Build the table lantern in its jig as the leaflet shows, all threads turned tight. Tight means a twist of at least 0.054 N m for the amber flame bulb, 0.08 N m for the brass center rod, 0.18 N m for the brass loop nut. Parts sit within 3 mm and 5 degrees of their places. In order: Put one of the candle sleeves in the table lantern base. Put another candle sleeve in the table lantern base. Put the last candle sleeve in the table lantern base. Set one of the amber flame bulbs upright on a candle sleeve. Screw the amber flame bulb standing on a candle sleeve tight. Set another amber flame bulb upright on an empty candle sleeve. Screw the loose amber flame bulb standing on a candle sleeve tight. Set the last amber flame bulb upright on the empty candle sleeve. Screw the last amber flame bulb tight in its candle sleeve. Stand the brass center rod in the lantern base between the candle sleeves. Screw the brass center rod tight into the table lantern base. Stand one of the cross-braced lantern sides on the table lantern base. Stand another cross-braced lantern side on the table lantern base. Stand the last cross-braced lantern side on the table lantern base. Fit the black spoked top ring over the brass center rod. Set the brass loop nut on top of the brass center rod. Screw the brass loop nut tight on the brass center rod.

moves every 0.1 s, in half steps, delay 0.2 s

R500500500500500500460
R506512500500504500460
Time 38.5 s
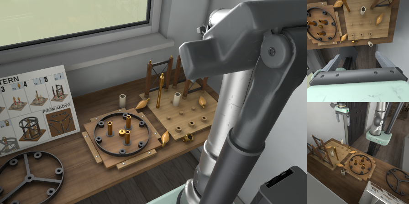C542 R567658464500600500586500552110e561570378

R516534501500510500460
R528554504500516500482
R536568504500524500500
R541580503500532500500
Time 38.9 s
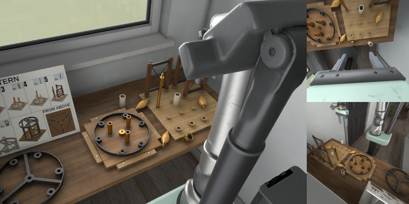C542 R570664464500600500589500546070e561571381

R543584504500536500500
R543586504500540500500
R544588505501542498500
R544588505501542498500
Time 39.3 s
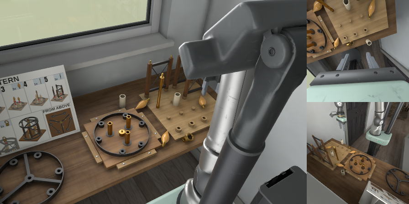C542 R579682465500600499598500520052e563575391

R543586504502542501500
R543584502502540501500
R543582504500536500500
R536574504500530500500
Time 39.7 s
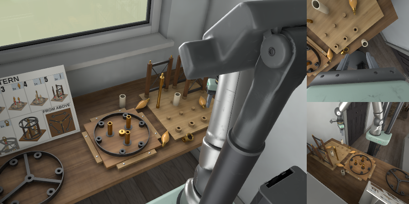C542 R589702466500600500599500488052e566581404

R528564504501522498500
R518554501501516498500
R510546501502512501500
R506530500
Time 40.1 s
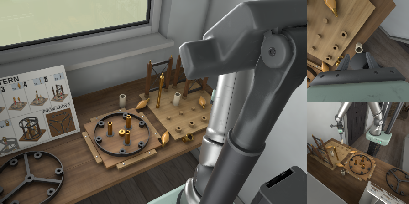C542 R595716467500600499595500470052e569589415

R502512501500502500500
hold
hold
R501502498
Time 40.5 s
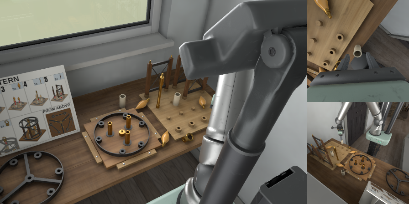C542 R596720467500600500594500467052e570591417

R499520498
R498538499
R499542502
R500536500
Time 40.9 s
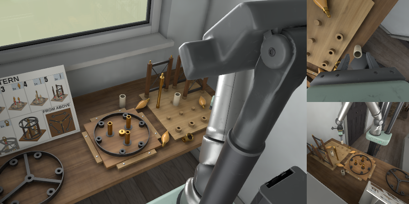C542 R596725467500600500594500467052e571593419

R500528500
R498520499
R500510500
hold
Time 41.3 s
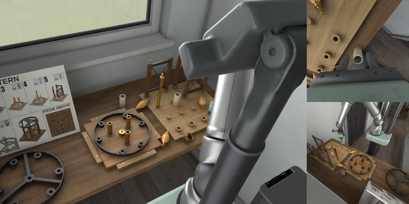C542 R596731467500600500595500467052e573597423

hold
R498500499500500500470
hold
R500500500
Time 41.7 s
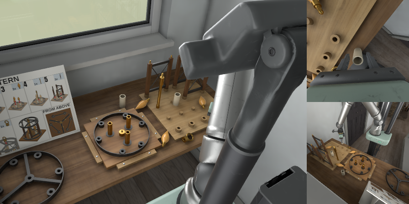C542 R596732467500600500595500467048e573597423

hold
hold
R500500500500500500493
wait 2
R498478499
R492458500500498500500
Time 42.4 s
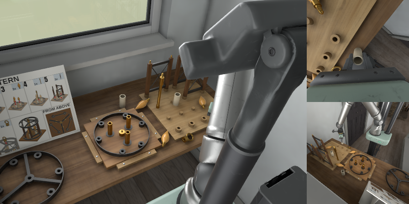C542 R596732467500600500595500467028e573597423

R464456496500494500500
R433466493500488500500
R413474491500484500500
R403480489500482500500
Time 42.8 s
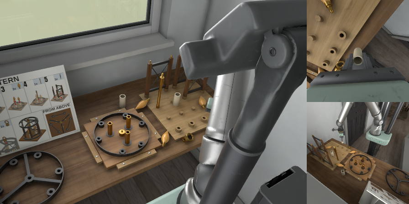C542 R588723466500600500596500472028e567591417

R399484489500482500500
R399484489500480500500
R399482489500478500500
R397482489498476499500
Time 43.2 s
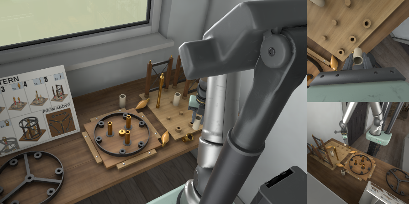C542 R566719464500600500599500486028e556586412

R399484489498476499500
R399484489499476502500
R399482489499476502500
R399482489500476500500
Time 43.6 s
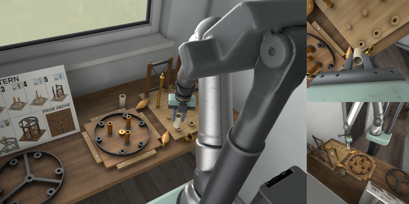C542 R544715461501600500600500504028e547584407

R399484489500476500500
R399484489500474500500
R399484489500476500500
R399484489499476502500
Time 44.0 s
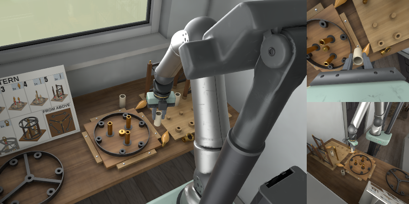C542 R522712458501600500597499523028e538583403

R397482489499478502500
R399482489500480500500
R401484490500480500500
R405486489499482502500
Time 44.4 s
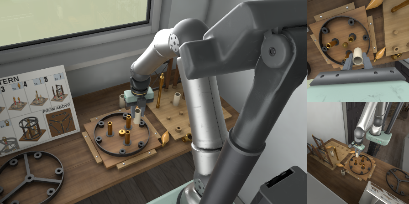C542 R499708456501600500592499539028e530584401

R417490491500486500500
R429496492500488500500
R447510495499492502500
R468522497499494502500
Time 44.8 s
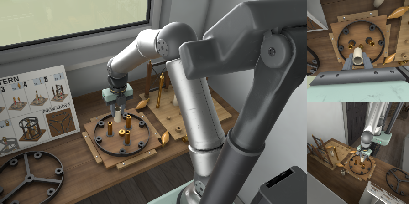C542 R481706454501600500587500550028e523587401

R485516500
hold
hold
hold
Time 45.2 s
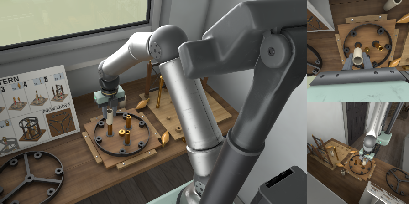C542 R476709453500600499586500552028e520590402

hold
R500504500
R500510500
R500512500
R500512500
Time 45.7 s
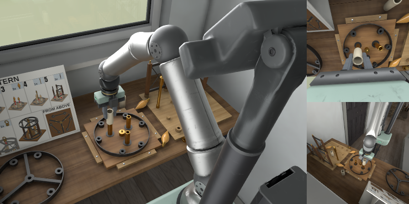C542 R476710453500600499586500552028e520590403

R500514500
R500518500
R500536500
R500552500
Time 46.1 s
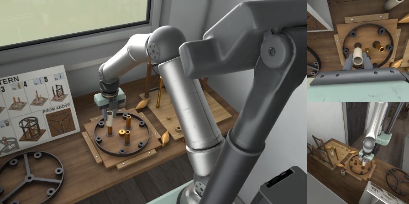C542 R476713453500600499586500552028e519592404

R500554500
R500544500
R500532500
R500520500
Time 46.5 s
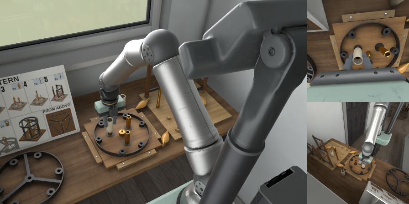C542 R476724453500600499586500552028e515597408

R500512500
R500508500
hold
R500502500
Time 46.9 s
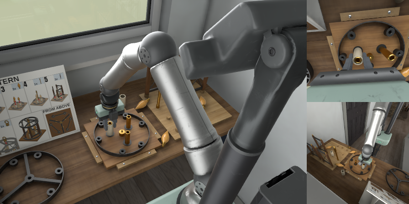C542 R476727453500600499586500552028e514599409

hold
hold
R500502500500500500518
hold
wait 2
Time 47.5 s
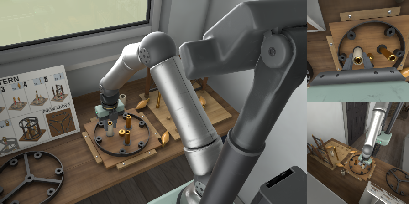C542 R476727453500600500586500552047e514599410

R500484500
R500460500
R504446509500500500506
R507450527
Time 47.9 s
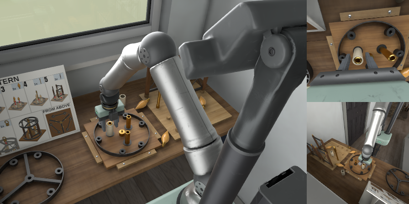C542 R476725453500600499586500552046e515597408

R509464555
R515484584
R520498604
R520500610
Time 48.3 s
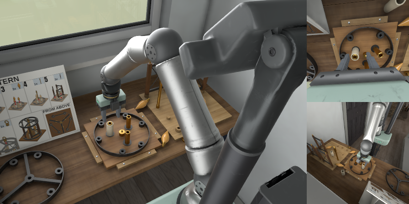C542 R478715462500600499586500552052e519597411

R519500606
R520500604
R520502597502500501500
R517506586
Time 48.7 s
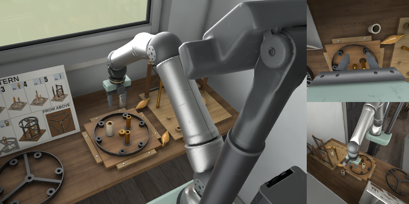C542 R482715485500600499586500552052e521608423

R512514566
R507526542
R503526520
R500514506
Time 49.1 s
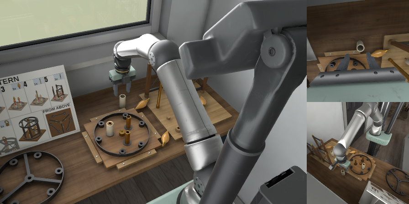C542 R485718502500600499586500552052e522619431

hold
hold
R500518500
R500538500
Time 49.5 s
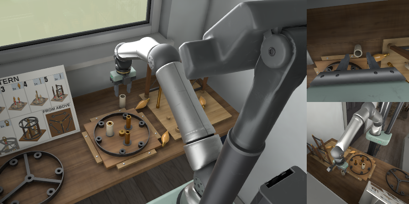C542 R486720504500600500586500552052e522620432

R502544501
R502538501
R500530500
R500522500
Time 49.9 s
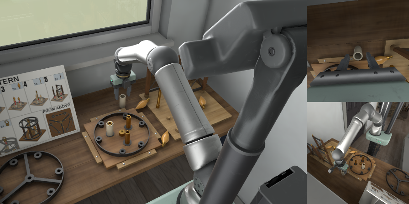C542 R486728504500600500586500552052e521625434

R500510500
hold
hold
R500500500500500500468
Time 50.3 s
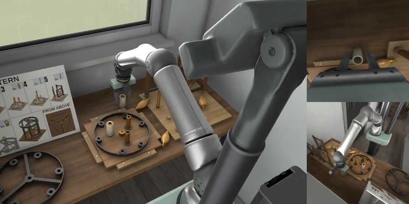C542 R486732504500600500586500552052e521626435

hold
hold
hold
hold
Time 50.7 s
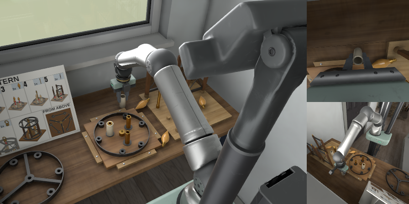C542 R486732504500600500586500552028e521626435

hold
R501476498
R500450492
R506438466
R512440437
R518442418
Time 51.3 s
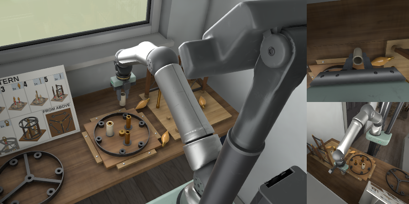C542 R486725502500600500586500552028e522619431

R520448410
R523454407
R524458409
R523466419
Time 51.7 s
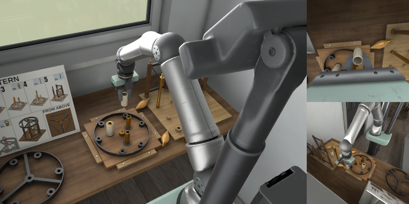C542 R490713484500600500586500552028e526599418

R520476431
R514498450
R509514469
R504514487
